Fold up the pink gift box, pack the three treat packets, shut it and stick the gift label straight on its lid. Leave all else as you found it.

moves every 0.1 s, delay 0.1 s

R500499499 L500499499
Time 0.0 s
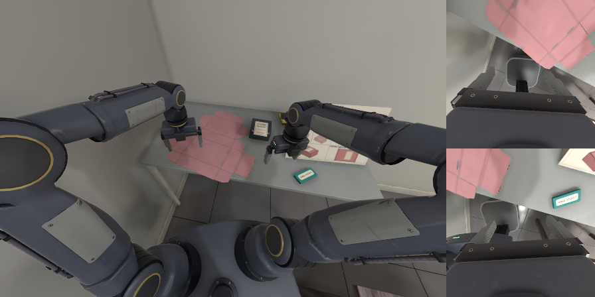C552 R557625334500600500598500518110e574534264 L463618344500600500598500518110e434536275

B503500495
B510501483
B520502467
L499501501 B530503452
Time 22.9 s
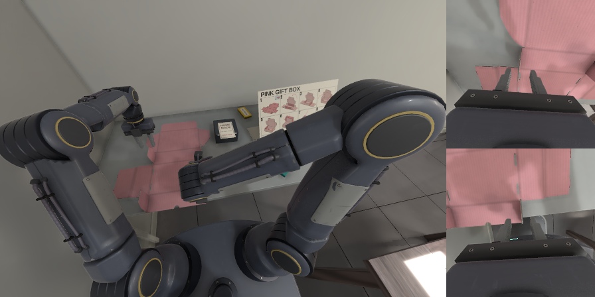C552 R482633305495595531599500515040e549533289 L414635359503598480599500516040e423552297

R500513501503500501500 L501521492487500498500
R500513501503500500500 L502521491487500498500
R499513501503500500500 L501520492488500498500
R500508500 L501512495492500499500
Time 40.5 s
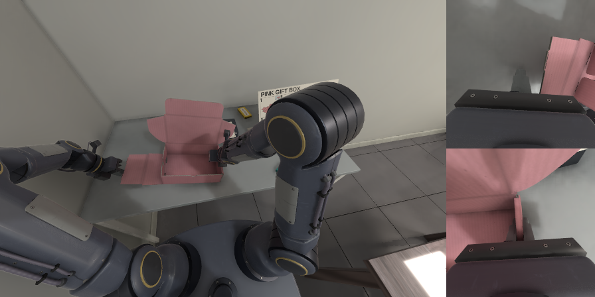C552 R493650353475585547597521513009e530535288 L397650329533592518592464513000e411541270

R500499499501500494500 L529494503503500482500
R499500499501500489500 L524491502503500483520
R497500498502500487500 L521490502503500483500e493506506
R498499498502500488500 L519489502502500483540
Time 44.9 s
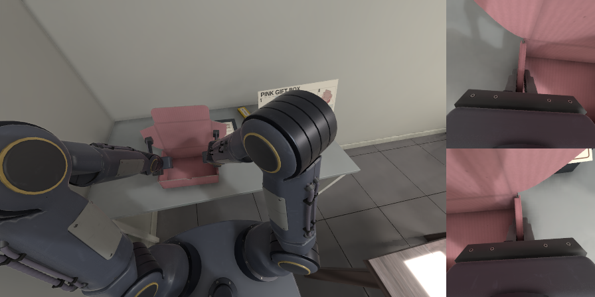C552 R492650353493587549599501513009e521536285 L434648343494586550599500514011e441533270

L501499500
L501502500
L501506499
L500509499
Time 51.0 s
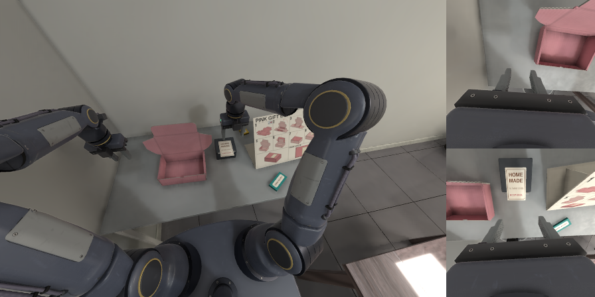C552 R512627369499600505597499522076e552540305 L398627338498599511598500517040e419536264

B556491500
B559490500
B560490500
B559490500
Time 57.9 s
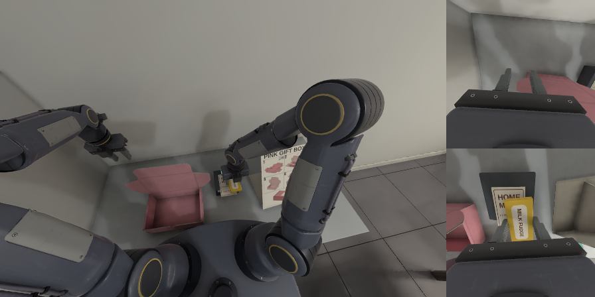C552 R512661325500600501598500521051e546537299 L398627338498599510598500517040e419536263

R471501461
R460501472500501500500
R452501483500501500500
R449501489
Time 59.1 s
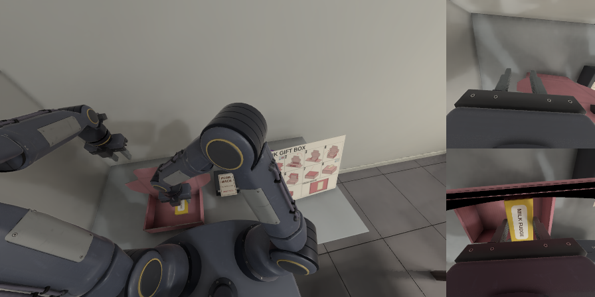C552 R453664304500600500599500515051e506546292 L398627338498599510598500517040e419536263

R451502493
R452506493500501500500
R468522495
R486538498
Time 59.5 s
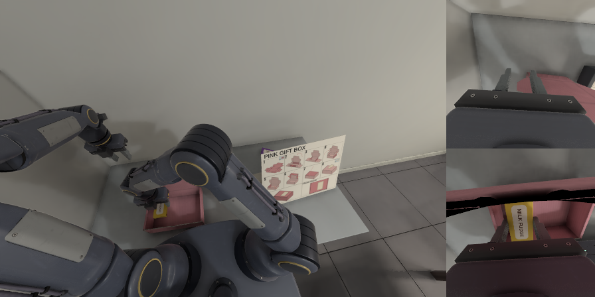C552 R432667302501600500599499514051e492556290 L398627338498599510598500517040e419536263

R497542500
R500538500
R501529500
R502521499500500501510
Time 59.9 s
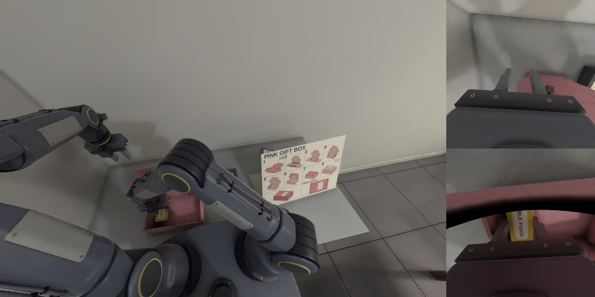C552 R430684301501600500599499514051e483567291 L399627338498599510598500517040e419536263

R502510499500500501508
R502502500
R501499500
hold
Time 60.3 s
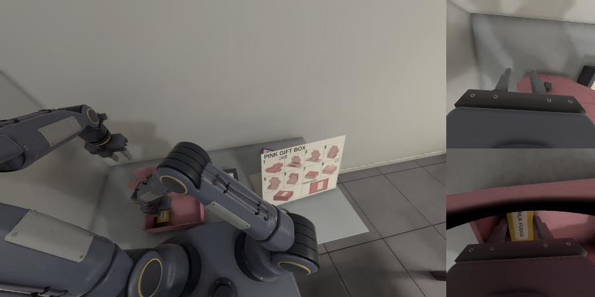C552 R430688302500600500599500514059e480570292 L398627338498599510598500517040e419536263

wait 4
R502499499
hold
hold
hold
R500476500
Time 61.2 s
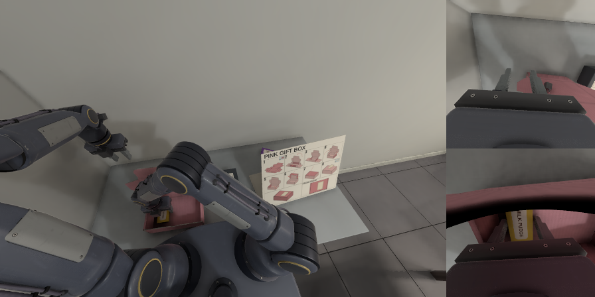C552 R430688302500600500599500514059e481570292 L398627338498599510598500517040e419536263

R501453500500500500521
R504444500
R511451500
R528468502
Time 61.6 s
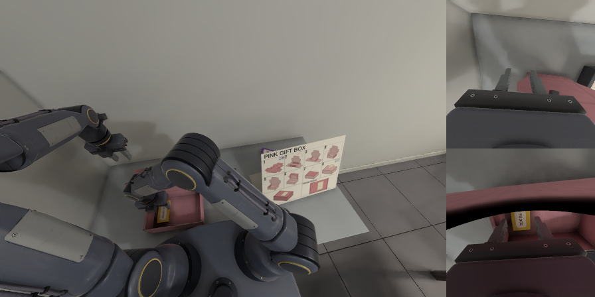C552 R431672302500600500599500514061e487560291 L398627338498599510598500517040e419536263

R546487505
R555496507e534478508
R556497506500499500500e534480508
R555497506e533482506
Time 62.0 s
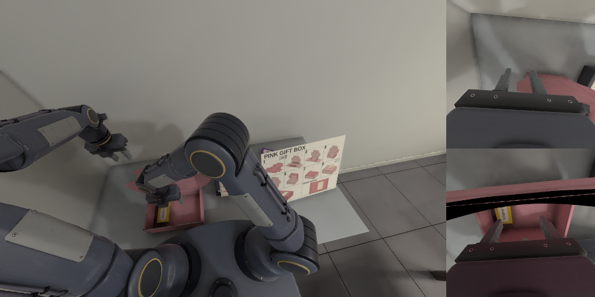C552 R447664304500600500599500514080e501549292 L398627338498599510598500517040e419536263

R555498506501499499500e533484504
R556498506e534486504
R555497506e535487503
R555497506500499500500e536488502
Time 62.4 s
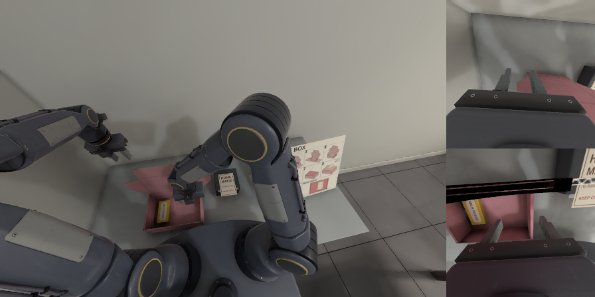C552 R471663307500600501599500515080e516541294 L398627338498599510598500517040e419536263

R554498506e536490501
R554498507e537492500
R554498510500499499500e539494500
R548497519500497499500e536497503
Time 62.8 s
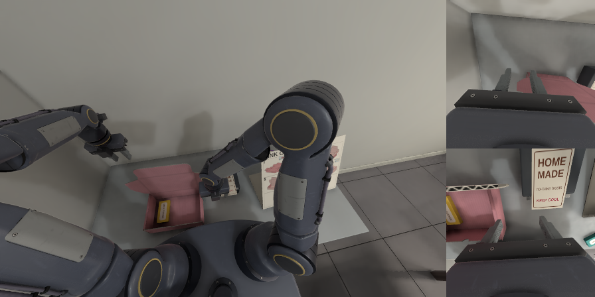C552 R495662310499600500599500516080e533536294 L398627338498599510598500517040e419536263

R541497530500495500500e531500507
R527497542500492500500e522505515
R514497550500489499500
R503497553500487499500
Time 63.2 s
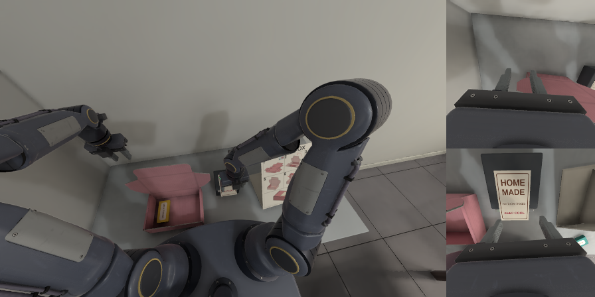C552 R512661323499600500597501524080e547537297 L398627338498599510598500517040e419536263

R498497554501487500500
R497497554501488500500
R497498554501489500500
R500498554500488500500
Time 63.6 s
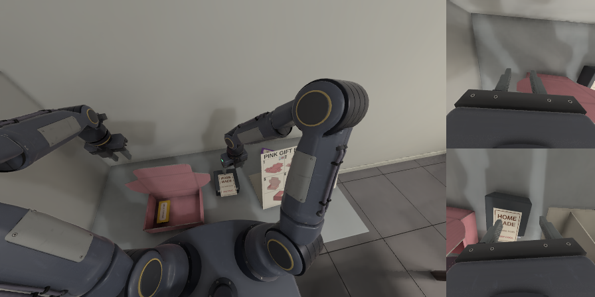C552 R512660346500600500591500542080e548543308 L398627338498599510598500517040e419536263

R505498553500487500500
R516499549501486500500
R527500544501484500500
R539501534501484500500
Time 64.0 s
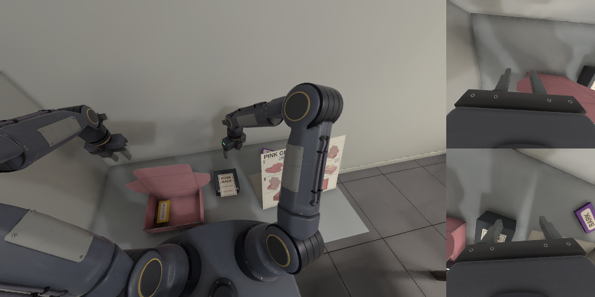C552 R515660369500600499581500559080e549551319 L398627337498599510598500517040e419536262

R547503524501484500500
R551503514501486500500
R554503510500486500500
R553504508500487500500
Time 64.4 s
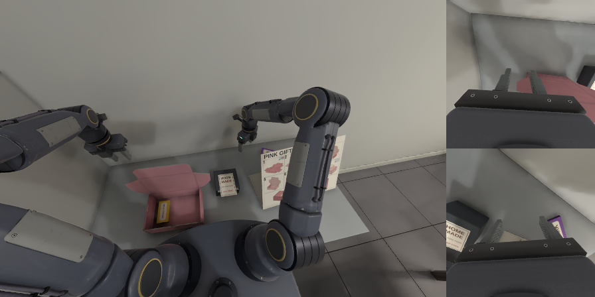C552 R534661381500600500565500576080e560556323 L398627337498599510598500517040e419536262

R555505507500487500500
R553503507501487500500
R553503507501487500500
R553503507500487499500
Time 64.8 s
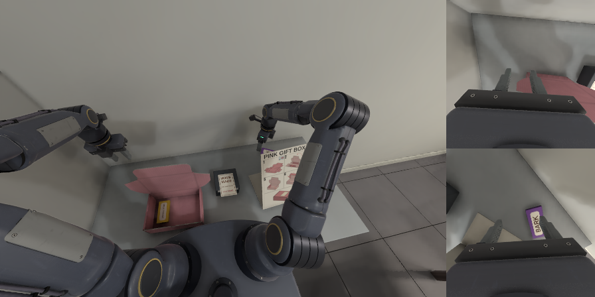C552 R558663385499600500549500587080e572559322 L398627337498599510598500517040e418536262

R548504506500488499500
R530502504501492500500
R512500501
R502499500500499500500
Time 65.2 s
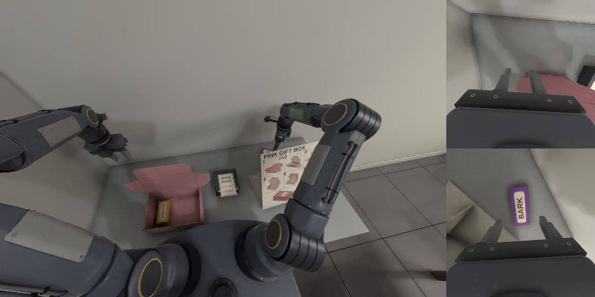C552 R577664388500600500533500594080e580564321 L398627337498599510598500517040e418536262

hold
hold
R499499499
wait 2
R499499499
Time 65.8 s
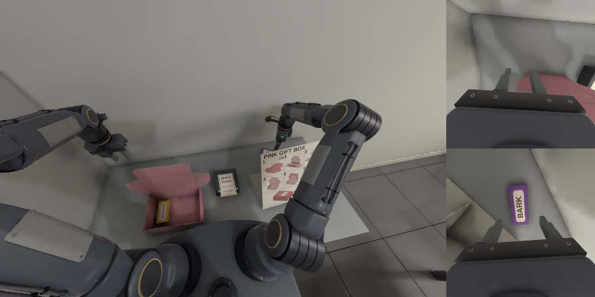C552 R577664388500600500533500595080e580564321 L398627337498599510598500517040e418536262

R498499499
hold
hold
hold
R499517498
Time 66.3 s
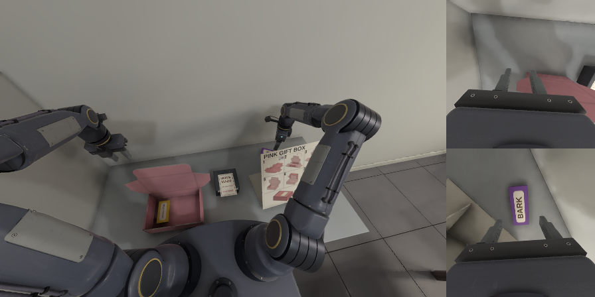C552 R577664388500600500533500595080e580564321 L398627337498599510598500517040e418536262

R498534498
R498541498500501500500
R499537499
R499531498
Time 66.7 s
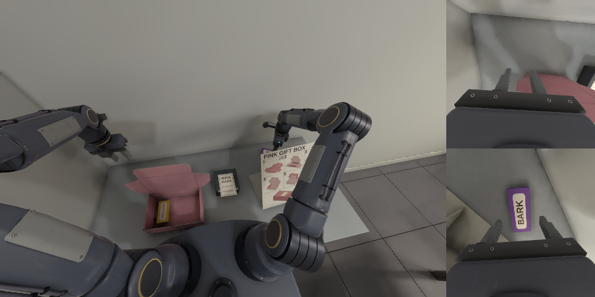C552 R576676388500600500533500594080e580570326 L398627337498599510598500517040e418536262

R500524499500500500471
R500516499
R500509499
hold
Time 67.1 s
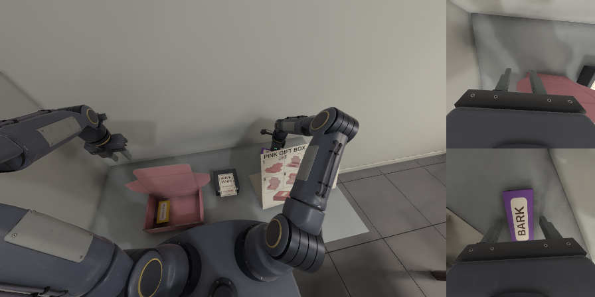C552 R576688387500600499533501594080e581576330 L398627337498599510598500517040e418536262

hold
hold
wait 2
R500496499
R500483499
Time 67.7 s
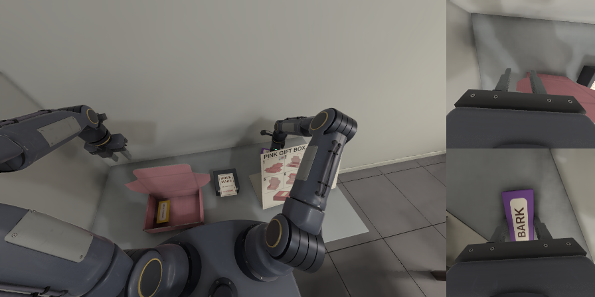C552 R576689387500600500533500594055e581577330 L398627337498599510598500517040e418536262

R499469499
R499461499
R500462499
R500462499
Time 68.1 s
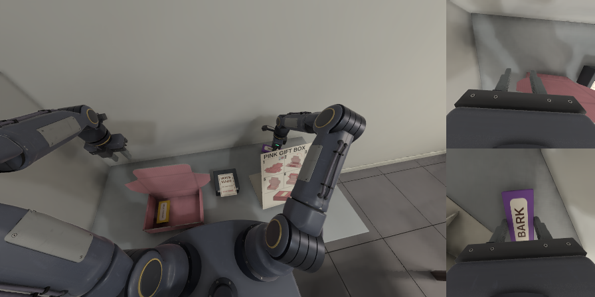C552 R576678387500600500533500594055e580570326 L398627337498599510598500517040e418536262

R500464499
R500478499
hold
hold
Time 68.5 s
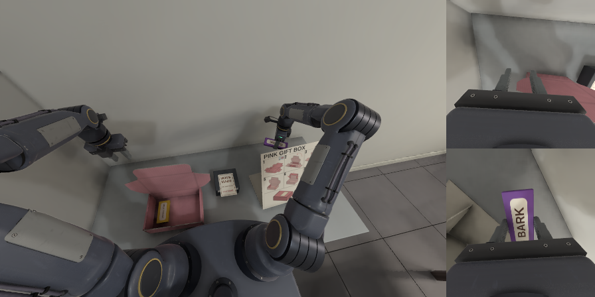C552 R576664388500600500533500594055e580563321 L398627337498599510598500517040e419536262

hold
R500499499
hold
R488498497501503500500
R467496494501508500500
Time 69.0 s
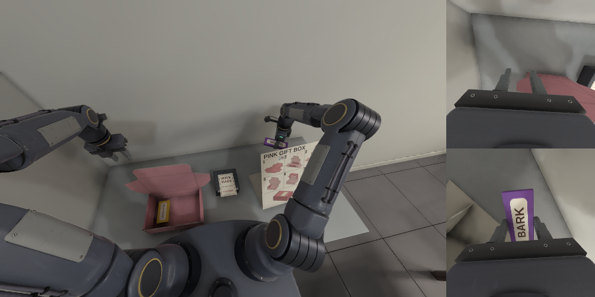C552 R576664387500600500533500594055e580563321 L398627337498599510598500517040e418536262

R451494492500512499500
R447494491499513500500 L499500499
R446494491500513500500
R448495491500512500500
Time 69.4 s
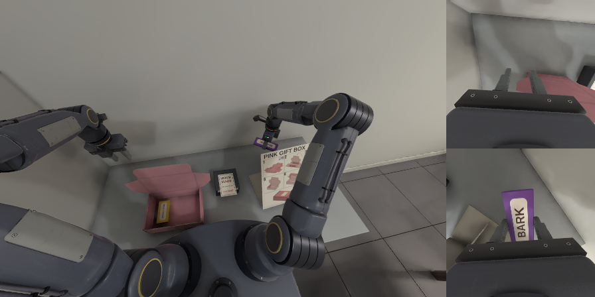C552 R558663385500600500548500588055e571559322 L398627337498599510598500517040e419536262

R447494491500513500500
R448495491500513501500
R449495488500513501500
R450495483500514500500
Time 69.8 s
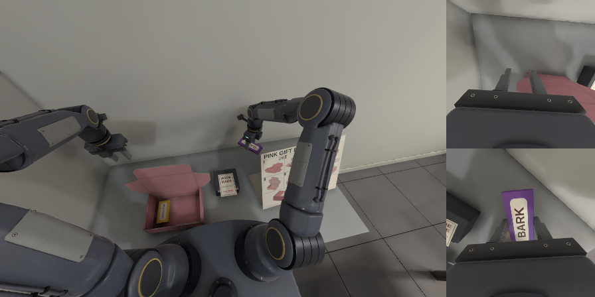C552 R535661381500600500564500577055e560556323 L398627337498599510598500517040e419536262

R455496475500515500500
R462497465500516500500
R474498458500515501500
R485499451500514501500
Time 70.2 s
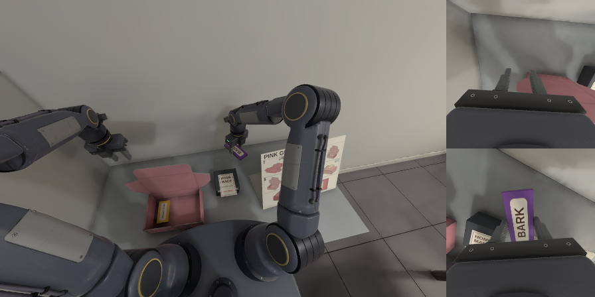C552 R516660371500600500579500561055e549551319 L398627337498599510598500517040e419536262

R495500448500513500500
R501500447499512500500
R503501447499511500500
R504501446500511500500
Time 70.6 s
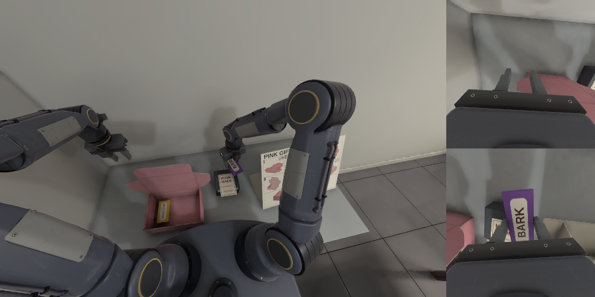C552 R512660349500600500590500544055e547543309 L398627337498599510598500517040e419536263

R503501447500511500500
R501501447499512500500
R493502450499511500500
R481502454500510500500
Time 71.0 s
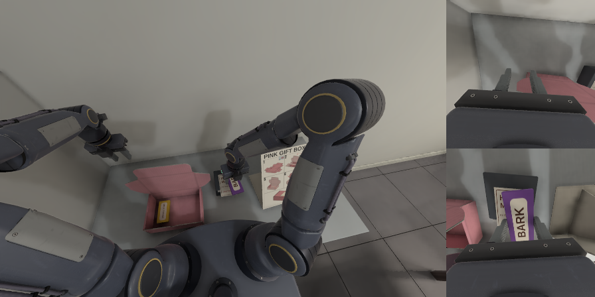C552 R512661326500600500596500527055e546537298 L398627338498599510598500517040e419536263

R468502463500508500500e475498492
R457502475
R451502486
R447502491499501501500
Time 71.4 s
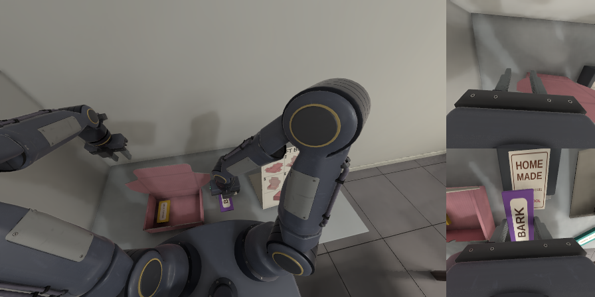C552 R500662311500600501599500517055e536536294 L398627338498599510598500517040e419536263

R447501493
R448501493
R448501493500501500500
R448502493
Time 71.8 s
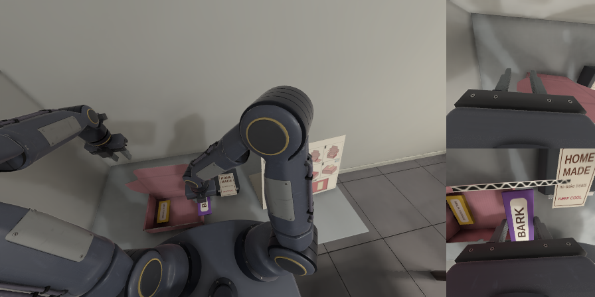C552 R477663307500600500599500516055e520540294 L398627338498599510598500517040e419536263

R448502493501501501500
R449502494
R458512494
R476531497
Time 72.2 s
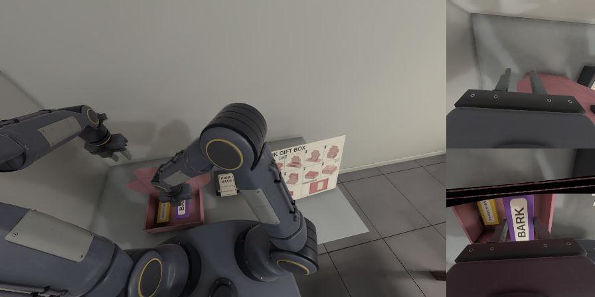C552 R453664304500600500599500514055e504547292 L398627338498599510598500517040e419536263

R490543499
R498543501
R501534501
R502526500
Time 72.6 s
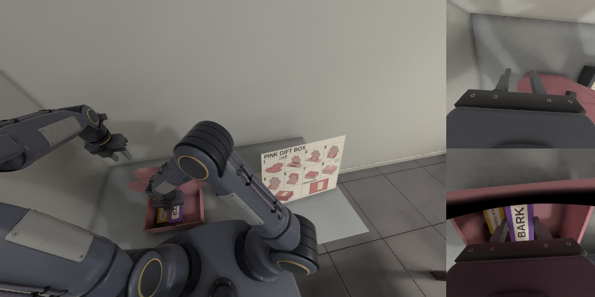C552 R446680304500600500599500514055e491558294 L398627338498599510598500517040e419536263

R502516500500501500510
R501506500500501500508
R501501500500500500500
hold
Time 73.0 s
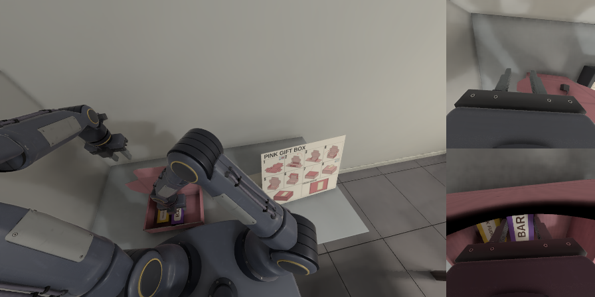C552 R446688304500600500599500513059e487563295 L398627338498599510598500517040e419536263

R502499499
hold
R501499499
hold
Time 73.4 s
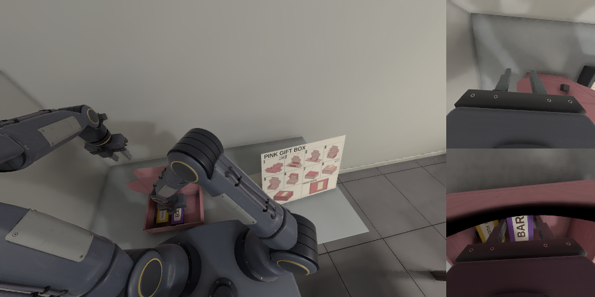C552 R446688304500600500599500513063e487563295 L398627338498599510598500517040e419536263

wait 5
R502500500
R503500500
hold
R501499499
hold
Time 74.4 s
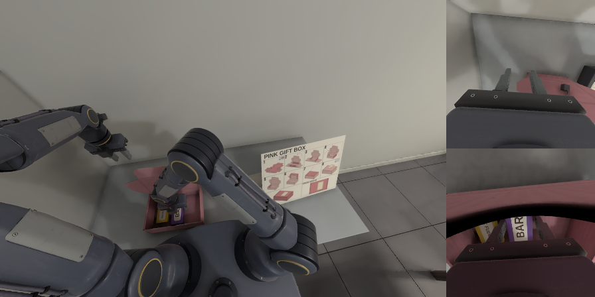C552 R447688304500600500599500513063e487563295 L398627338498599510598500517040e419536263

R501495499
R501476499
R501456499500500500511
R504446500
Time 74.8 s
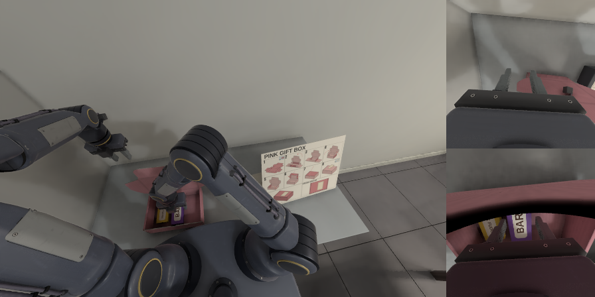C552 R447681304500600500599500513063e490560295 L398627338498599510598500517040e419536263

R511448501500501500500
R525458504500504500500
R538465508500507500500e543474499
R545471509500509500500
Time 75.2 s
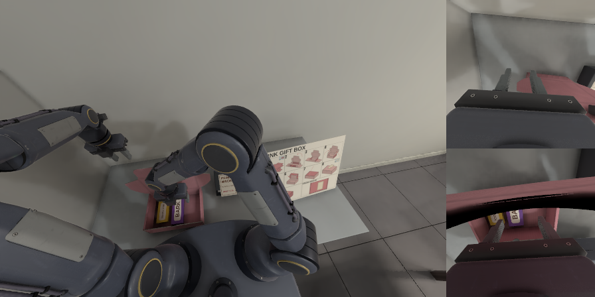C552 R454661306500600500600500510074e504546291 L398627338498599510598500517040e419536263

R547472509500509500500
R547473509500509499500
R547474509500509499500
R548475510500509500500
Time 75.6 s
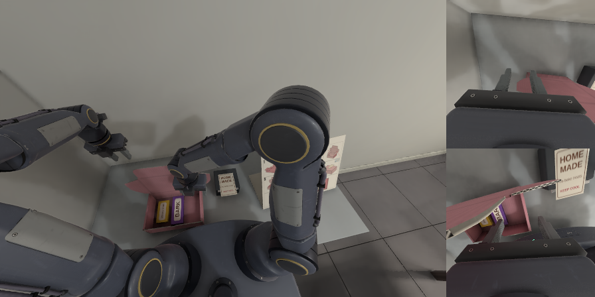C552 R474649310500600500600500496074e524537289 L398627338498599510598500517040e419536263

R548474510500508500500
R547474509500508499500
R547474509500508499500
R548473510500509500500
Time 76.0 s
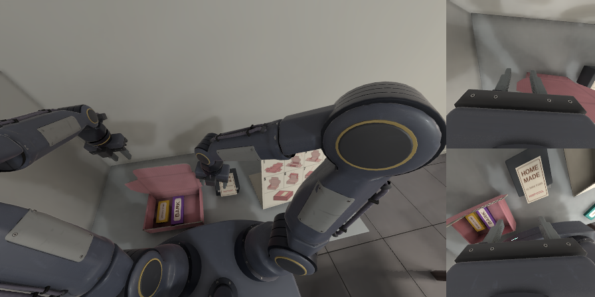C552 R494637314500600500599500483074e546532283 L398627338498599510598500517040e419536263

R544475509500508500500
R527485505500505499500
hold
hold
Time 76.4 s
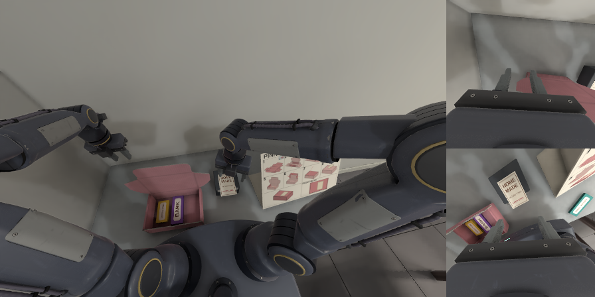C552 R509629317499600500597501474074e563532275 L398627338498599510598500517040e418536263

hold
hold
R501499499
B497502500
B488506500
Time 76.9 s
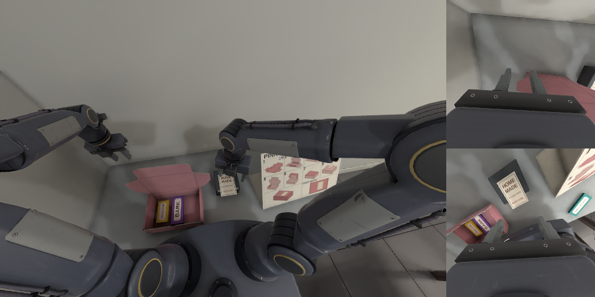C552 R509629317500600500597500474074e563532276 L398627338498599510598500517040e419536263

B476513500
B464520500
B456524500
B449528500
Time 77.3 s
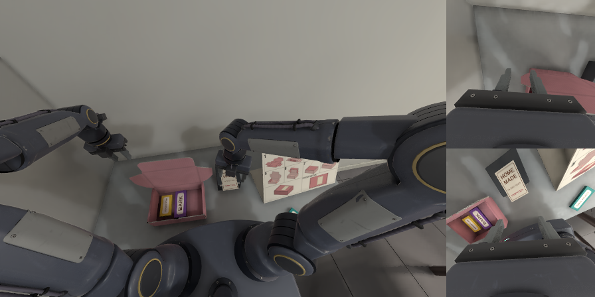C552 R509629317500600500597500474074e563532274 L398627337498599510598501517040e418536261

B447529499
B449528499
B454525500
B460522500
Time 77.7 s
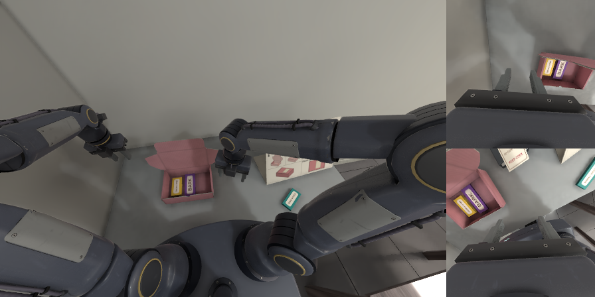C552 R509629318500600500597500474074e563532276 L398627338498599511598500517040e419536263

B470517500
B481510500
hold
hold
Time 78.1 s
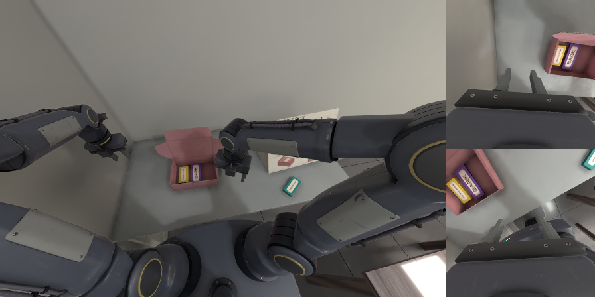C552 R509629318500600501597500474074e563532277 L398627338498599511598500517040e419536264

hold
hold
hold
hold
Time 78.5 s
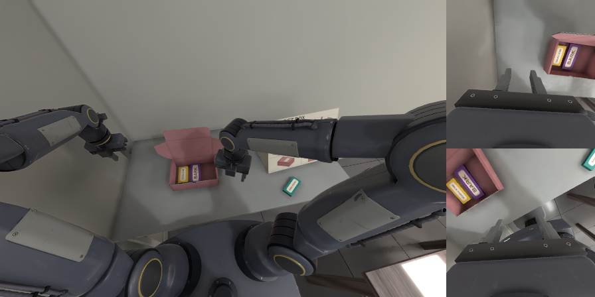C552 R509629317500600500597500474074e563532275 L398627338498599510598500517040e419536263

hold
hold
R501500499 L501500499
R501504499e500505500 L501504499e500505500
R500511499e500512500 L500510499e500512500
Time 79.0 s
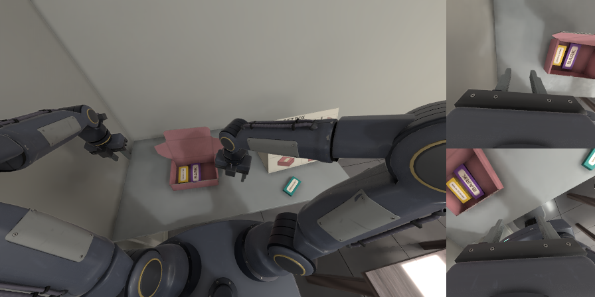C552 R509629317500600500597500474074e563532275 L398627338498599510598500517040e419536263

R500518499e500519500 L500517499e500519500
R501522499e499521501 L501522499e500521501
R501526499e497521502 L501526499e500522502
R500524499e498520502 L500523499e500521502
